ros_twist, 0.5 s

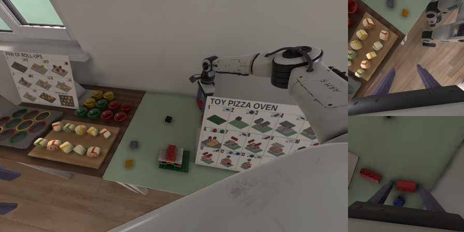R 585 -368 16, 0 0 -100, 98 -19 0, 87. L 330 360 177, 0 0 -100, -96 -27 0, 76. Base. Head -20 50. Camera 142 -26 532, 60 -22 -77, -34 -94 0

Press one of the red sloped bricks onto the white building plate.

right_twist: {linear: {x: 0.000, y: -0.001, z: 0.001}, angular: {x: 0.00, y: 0.00, z: 0.00}}
right_gripper: {position: 0.051}
left_twist: {linear: {x: 0.000, y: 0.000, z: 0.000}, angular: {x: 0.00, y: 0.00, z: 0.00}}
left_gripper: {position: 0.076}
cmd_vel: {linear: {x: 0.000, y: 0.000}, angular: {z: 0.000}}
head: {pan: 0.00, tilt: 0.00}
